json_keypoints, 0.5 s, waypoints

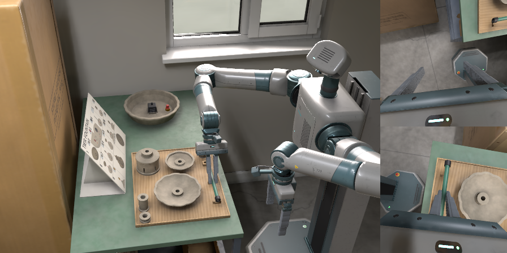R 491 17 68, 0 41 -91, 100 2 1, 13. L 346 393 233, 0 0 -100, 0 -100 0, 128. Base. Camera 757 1366 1321, -10 -81 -58, -99 12 0
{"right": {"points": [491.1, -32.2, 177.6, 474.0, 17.0, 68.2, 507.2, 17.7, 68.4]}, "left": {"points": [346.2, 392.8, 352.9, 346.1, 318.5, 233.1, 345.9, 466.5, 232.8]}, "base": [0.0, 0.0, 0.000]}

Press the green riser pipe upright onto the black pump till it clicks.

{"right": {"points": [551.7, -165.6, 274.9, 545.5, -170.7, 154.7, 565.8, -169.1, 155.3]}, "left": {"points": [346.1, 392.5, 353.0, 346.1, 318.4, 233.0, 345.9, 466.4, 232.9]}, "base": [0.0, -0.2, 0.000]}
